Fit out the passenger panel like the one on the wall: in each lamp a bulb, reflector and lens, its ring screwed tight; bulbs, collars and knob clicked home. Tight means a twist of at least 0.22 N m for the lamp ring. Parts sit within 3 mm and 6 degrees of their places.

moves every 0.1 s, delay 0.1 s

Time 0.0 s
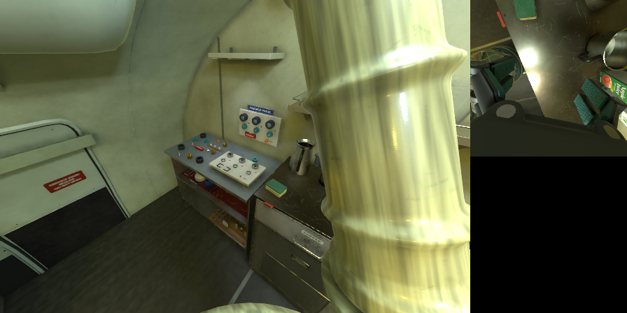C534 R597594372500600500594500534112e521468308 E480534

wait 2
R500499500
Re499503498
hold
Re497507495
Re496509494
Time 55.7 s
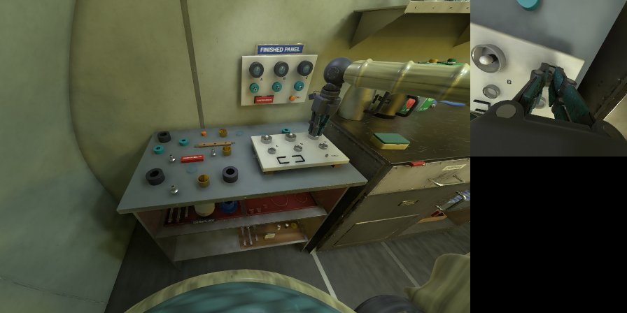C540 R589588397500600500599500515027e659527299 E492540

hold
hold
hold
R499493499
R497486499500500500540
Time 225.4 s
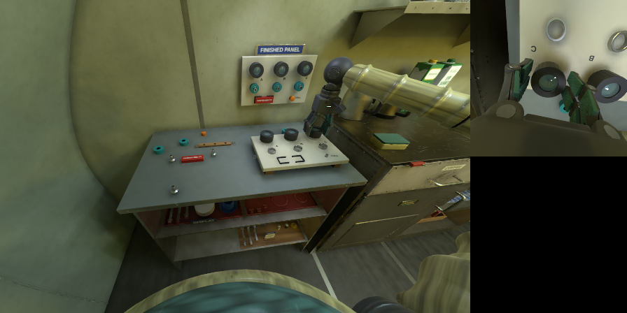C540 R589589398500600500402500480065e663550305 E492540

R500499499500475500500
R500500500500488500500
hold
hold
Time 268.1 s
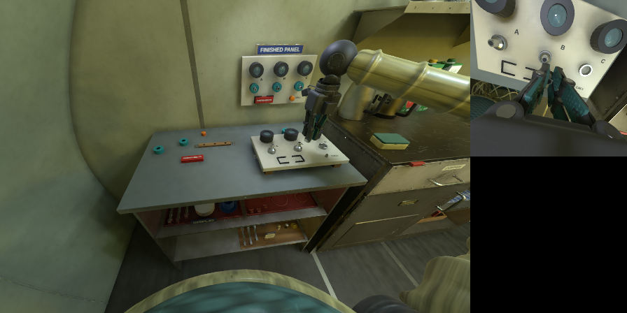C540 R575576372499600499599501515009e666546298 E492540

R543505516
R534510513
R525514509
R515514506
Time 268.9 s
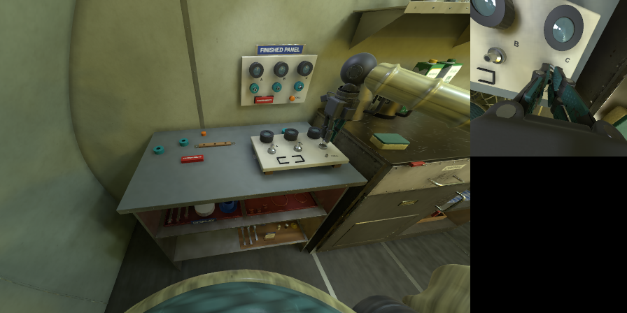C540 R592584378500600500599500515009e671553292 E492540

hold
hold
hold
R499499500
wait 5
R499504499
R499509499
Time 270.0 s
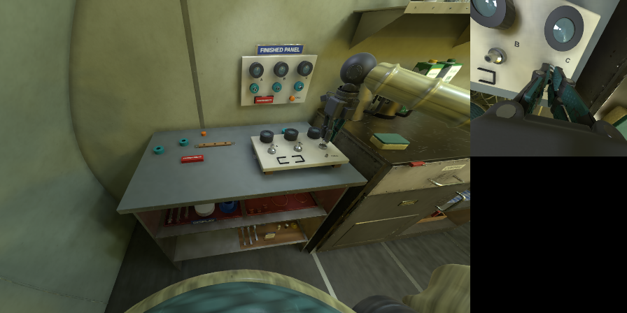C540 R592584378500600500599500515009e671553292 E492540

R499510499
R500508500
R500506500
R499505500
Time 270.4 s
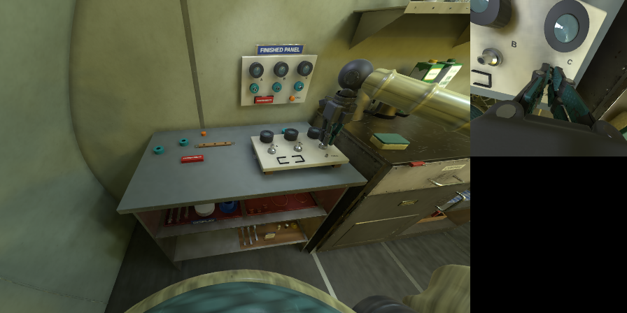C540 R592588378500600499599500515009e672554292 E492540

R499503500
hold
hold
R500500499500500500519
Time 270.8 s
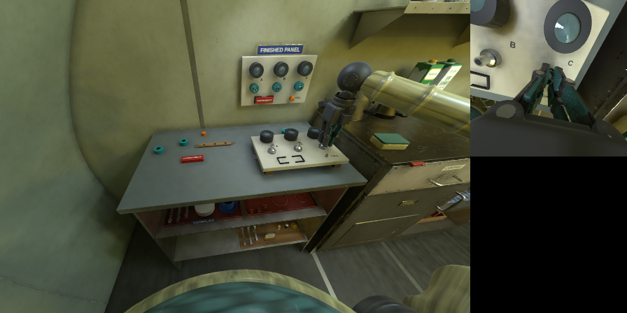C540 R592589378500600500599500515009e672555292 E492540

hold
hold
R499499500
hold
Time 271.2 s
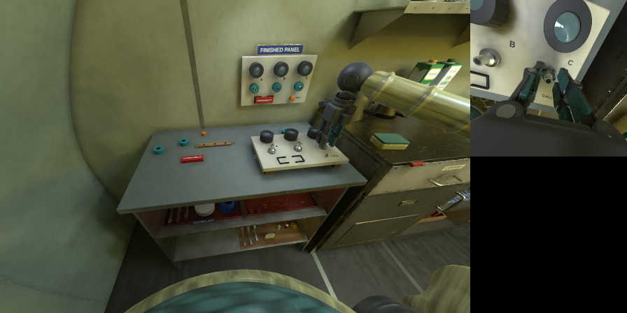C540 R592589378500600500599500515028e672555291 E492540

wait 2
R499493500
R498485500500500500540
R493480500500500500540
R488480501500500500540
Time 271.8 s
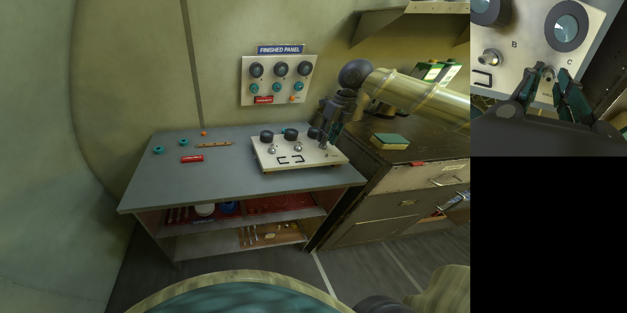C540 R591585378500600500599500515038e671553292 E492540

R480482503500500500523
R472485504
R463488505e483483523
R457491506e480484527
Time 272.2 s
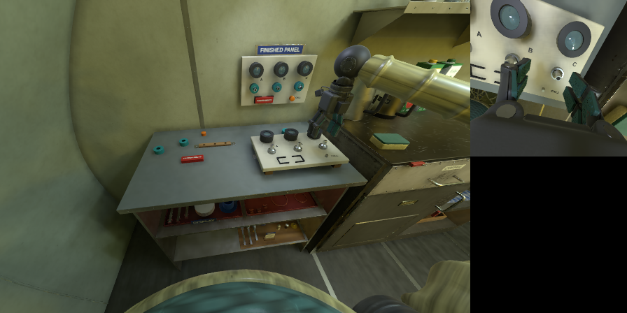C540 R582578380500600500599500515072e665546300 E492540

R452494507e477482529
R449496507e474480530
R448499507e472481530
R447501507e470482530
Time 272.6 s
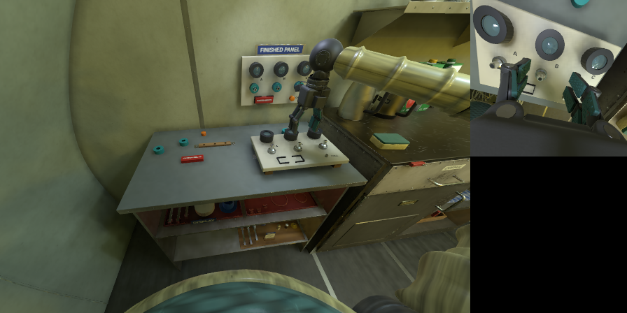C540 R561576383500600499599500515072e654537313 E492540

R448502507e469484529
R448503507e467485529
R448504507e465487529
R448505507e464488528
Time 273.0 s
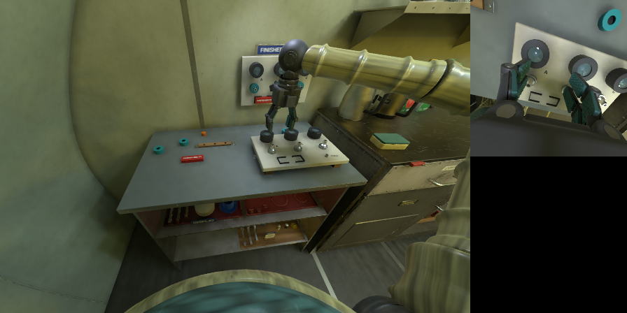C540 R539577386500600499599500515072e639531326 E492540

R448505507e462489527
R448505507e461490526
R448506508e460492525
R448507507e459493524
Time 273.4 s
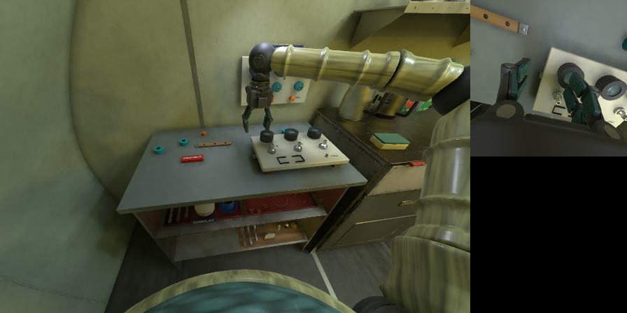C540 R519579388500600499599500515072e627527335 E492540

R449507507e458495523
R449508507e457497522
R449508508e456498520
R448508508e455499519
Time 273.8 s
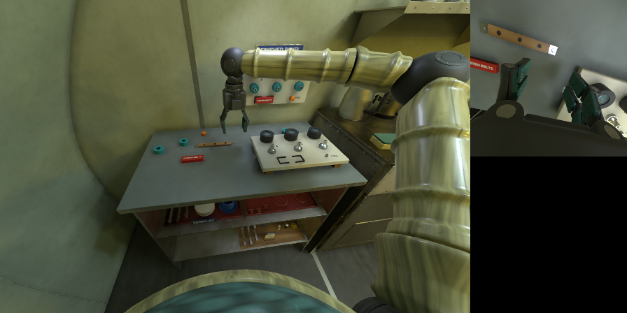C540 R497582391500600499599500515072e608524345 E492540

R449508507e454499517
R449509507e453500516
R449508508e453502514
R449508508e452504513
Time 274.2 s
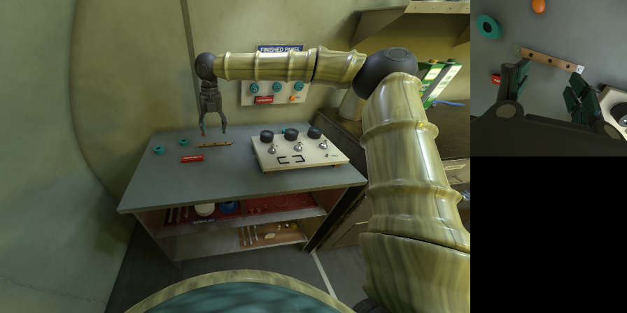C540 R475586394500600499599500515072e588524353 E492540

R449509508e452505511
R450508507e452505509
R456507506e457505506
R464506506e464505504
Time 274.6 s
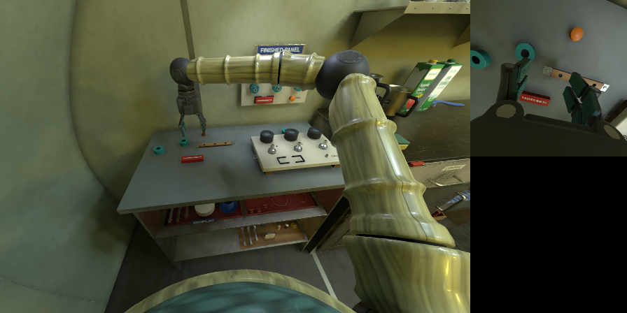C540 R450590398500600499599500515072e562527358 E492540

R475504505e475504502
R484502503e485503501
R493501501e494502501
R498500500
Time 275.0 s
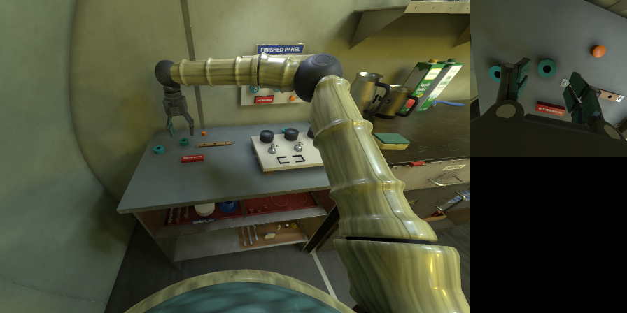C540 R440591399500600499599500515072e554528359 E492540

hold
hold
hold
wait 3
R500506500500501500484
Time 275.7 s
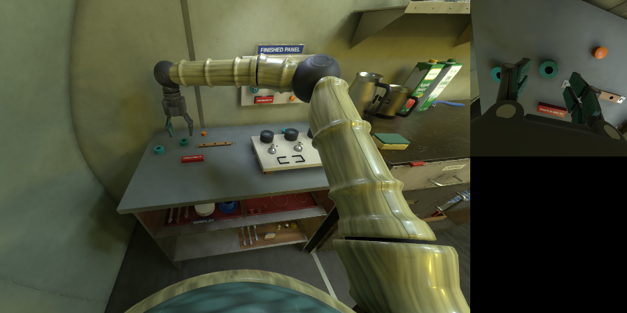C540 R440592399500600500599500515072e554528359 E492540

R500513501
R499520501
R500523500e500512505
R500520499e501511504
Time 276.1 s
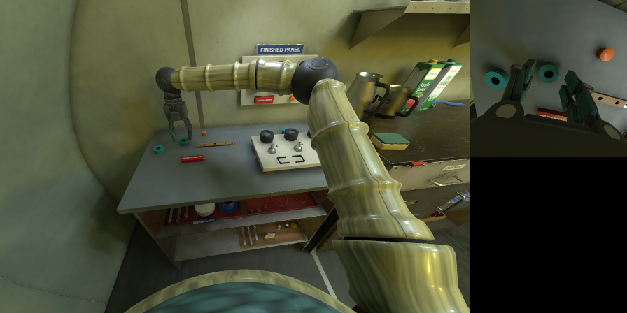C540 R440598400500600499599500514056e554529360 E492540

R500514500e500507503
R500507500e501503501
R500503500e500500500
Re500501500
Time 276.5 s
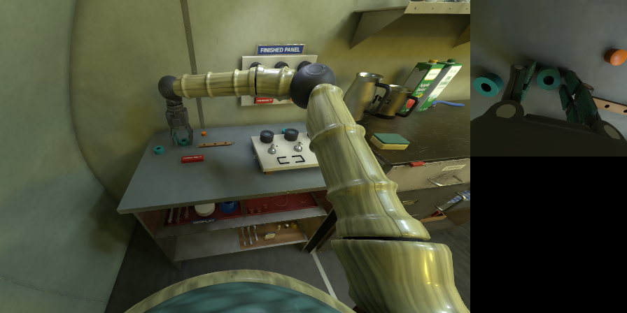C540 R440604400500600499599500514056e554533361 E492540

hold
hold
R500499500500500500476
hold
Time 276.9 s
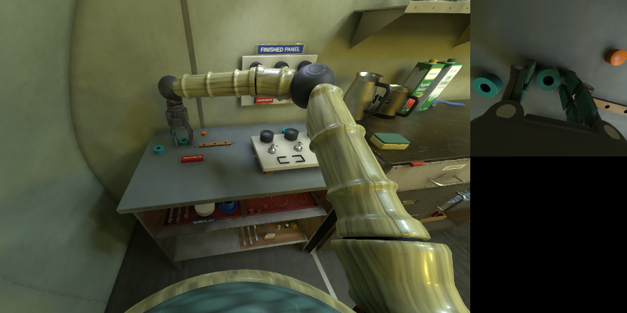C540 R440603400500600499599500514056e554533361 E492540

hold
hold
hold
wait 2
R499500499500500500490
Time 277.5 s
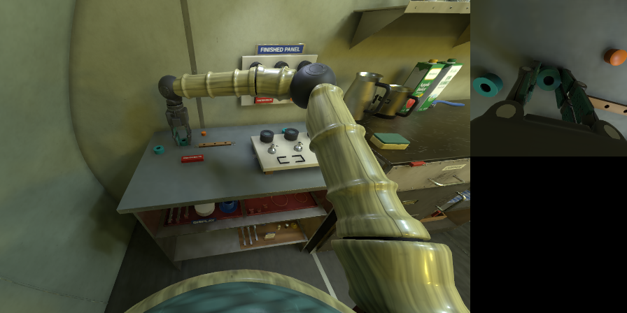C540 R440603400500600499599500514039e554533361 E492540

hold
R500501498
R500501499
hold
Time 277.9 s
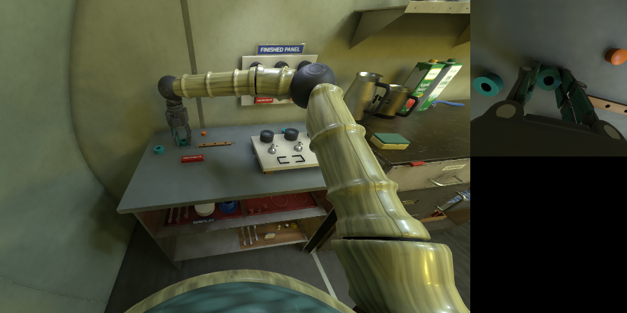C540 R440603399500600500599500514039e554533361 E492540

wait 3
R500493500
R501485500
R503475498e504489496
R507470497e507488496
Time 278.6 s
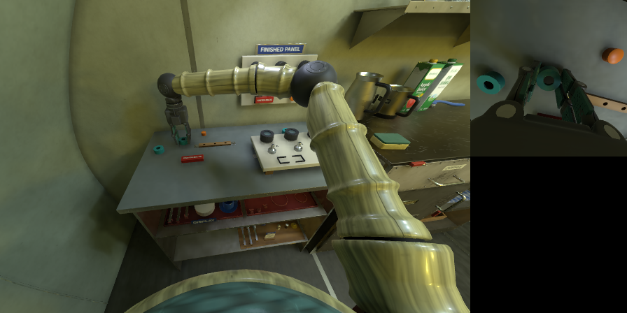C540 R441599399500600499599500514039e555530360 E492540

R512469496e512486494
R518471495e516486494
R523474493e523487493
R528477491e528488493
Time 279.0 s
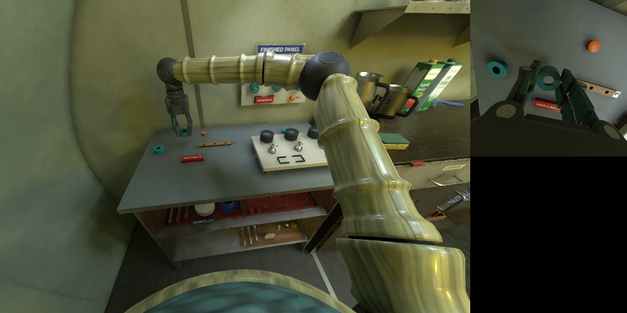C540 R445588398500600500599500514039e559525358 E492540

R534482489e534490492
R539485488e539491491
R544488487e543493490
R548490486e547496488
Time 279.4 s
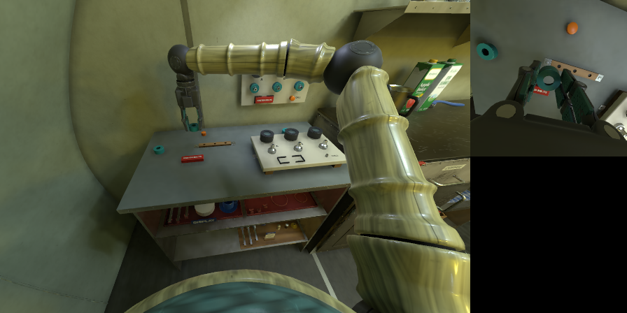C540 R459580393499600500599501514039e574521354 E492540

R550494485e549498486
R551497484e549501485
R551499484e549503483
R552501485e548504481
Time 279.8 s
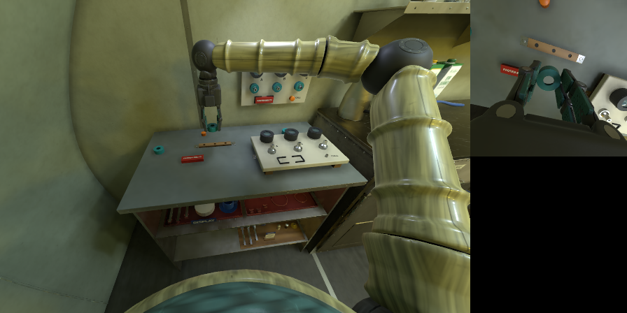C540 R481577387499600500599501514039e595520348 E492540

R552503485500499499500e548507480
R551504484e548509479
R551504484e546510477
R551505485e546512475
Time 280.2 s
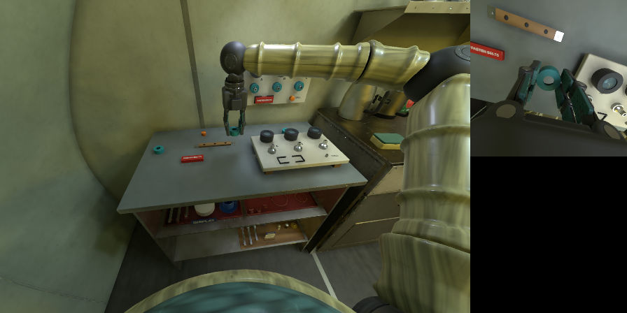C540 R503578380499600501599500515039e617522339 E492540

R551506485e545515474
R550506485e543516473
R545505486e537515474
R537504488e530512477
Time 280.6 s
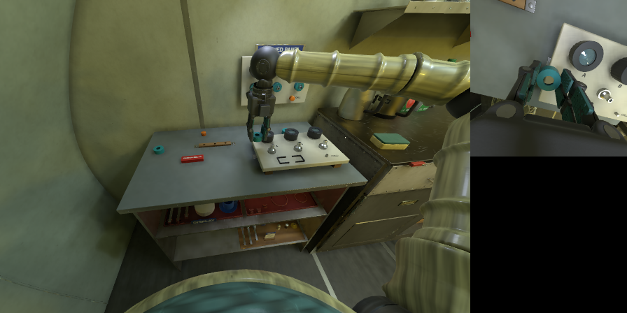C540 R524580374499600501599501515039e636529328 E492540

R526503492e520509484
R517502495e513507490
R508501498
hold
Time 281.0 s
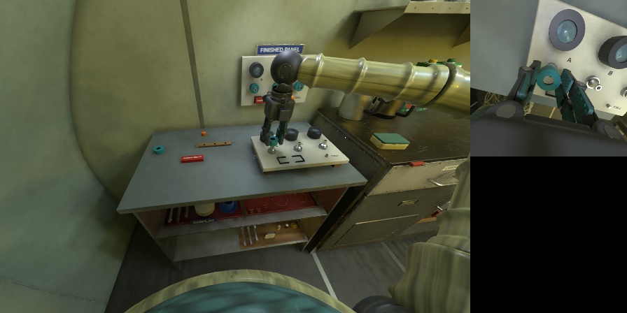C540 R537581370500600500599500515039e647533320 E492540

hold
hold
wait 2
R500500501
hold
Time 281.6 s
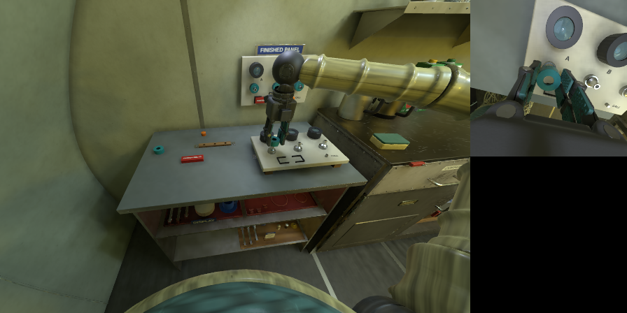C540 R538581370500600500599500515039e647533320 E492540

hold
hold
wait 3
R499505500
R499511501
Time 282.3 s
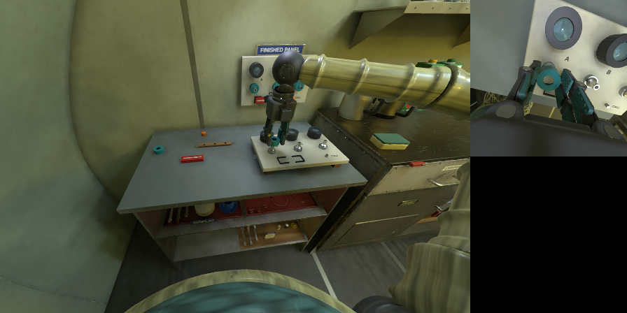C540 R538582370500600500599500515039e647533320 E492540

R500516501
R500517500
R499513499
R499508500
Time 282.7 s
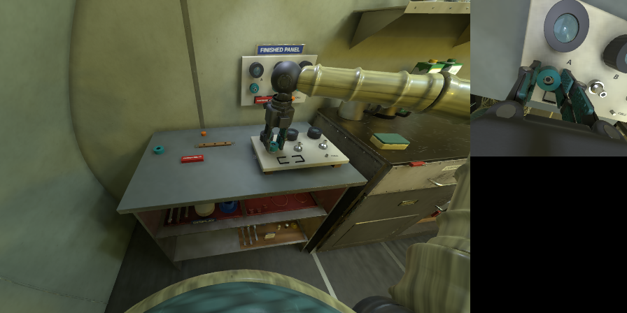C540 R538588370500600500599500515039e647535320 E492540

R499505500
R500504500
hold
hold
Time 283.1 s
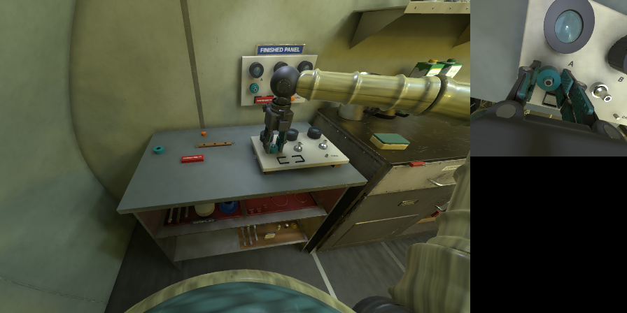C540 R538591370500600500599500515039e647536321 E492540

hold
R499503500
R499507500e501506502
R500509500
R500510500
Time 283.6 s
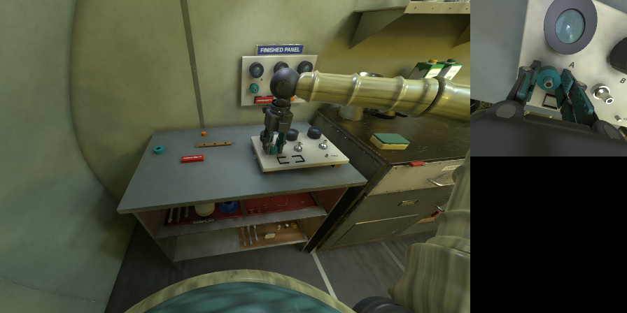C540 R537592371500600500599500515039e648537321 E492540

R500513500
R500516500
R500516500
hold
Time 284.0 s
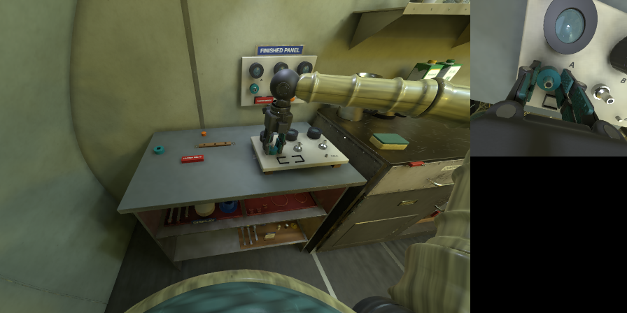C540 R538592371500600501599500515039e648537322 E492540

hold
R500511500
R500507500
R500503500
R500499500
R500498500499500500500
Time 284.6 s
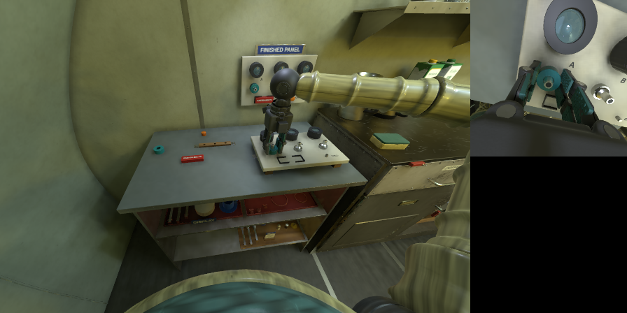C540 R538592371500600501599500515039e648537321 E492540

hold
hold
R500498500499500500515
hold
hold
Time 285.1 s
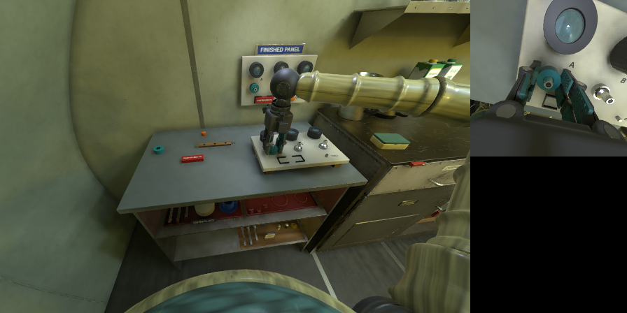C540 R538592370500600500599500515049e647536321 E492540

hold
hold
hold
R499493499
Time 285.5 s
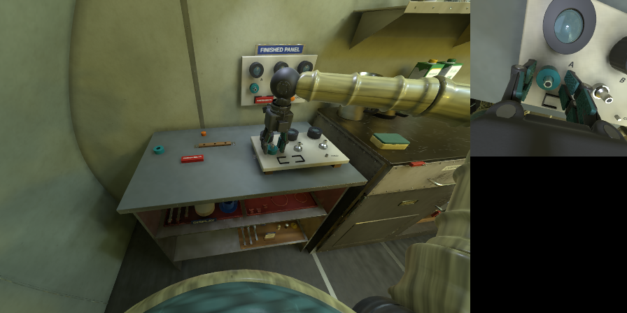C540 R538591370500600500599500515054e647536321 E492540

R498485500500500500518e498497501
R493479500
R487479501
R478481502
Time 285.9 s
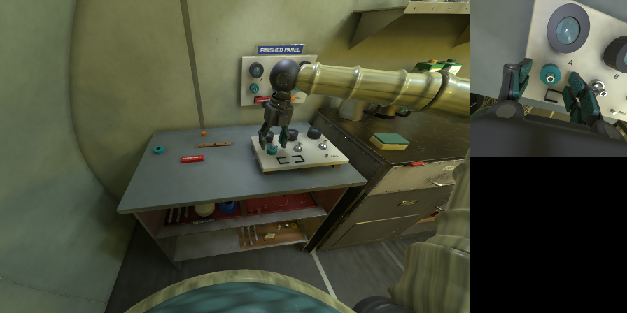C540 R536585371500600500599500515073e646535321 E492540

R469484503e475485517
R460489505e467485522
R453493506e462485525
R449496505e458485526
